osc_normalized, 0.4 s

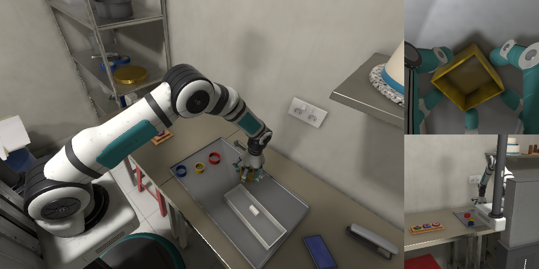R 676 -120 835, 0 0 -100, 58 -81 0, 75, tips 0 -46 147, 43 -14 146, 26 37 146, -27 37 146, -43 -14 146. Base. Camera 140 -377 1595, 49 54 -69, 76 -65 3

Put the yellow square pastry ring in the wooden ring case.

[0.000, 0.002, 0.000, 0.000, 0.000, 0.000, 0.17, 0.000, 0.037, 0.000, -0.026, 0.006, 0.000, -0.012, -0.026, 0.000, 0.023, -0.026, 0.000, 0.026, 0.007, 0.000, 0.000, 0.000, 0.000]
